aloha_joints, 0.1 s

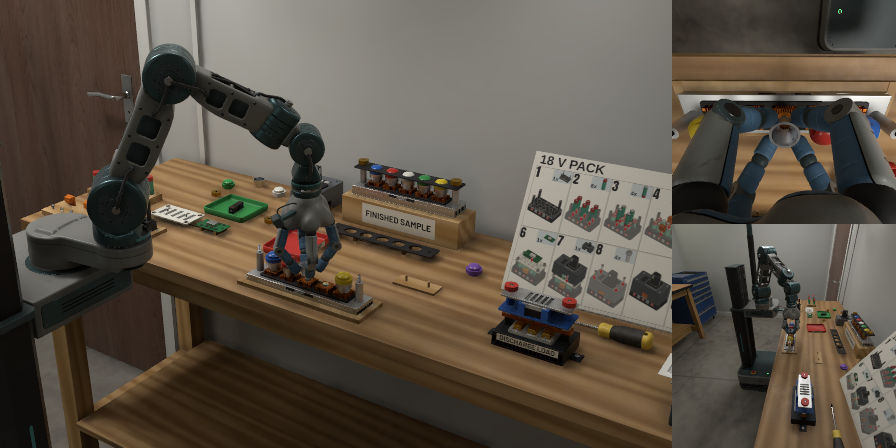R joints 84 -35 18 110 0 52 -93, 318 -437 69, 0 0 -100, 71 71 0, 28, tips 0 -23 157, 24 0 156, 0 24 157, -23 0 157. Torso joints 588. Base. Camera -1007 -1400 875, 76 51 -40, 56 -83 0
[1.462, -0.615, 0.309, 1.923, 0.000, 0.908, -1.632, 0.17, 0.000, -0.023, 0.157, 0.024, 0.000, 0.156, 0.000, 0.024, 0.157, -0.023, 0.000, 0.157, 0.588, 0.000, 0.000, 0.000]

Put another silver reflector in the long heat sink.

[1.462, -0.614, 0.319, 1.929, 0.000, 0.891, -1.632, 0.08, 0.000, -0.015, 0.154, 0.012, -0.001, 0.151, 0.002, 0.012, 0.151, -0.012, -0.001, 0.152, 0.588, 0.000, 0.000, 0.000]
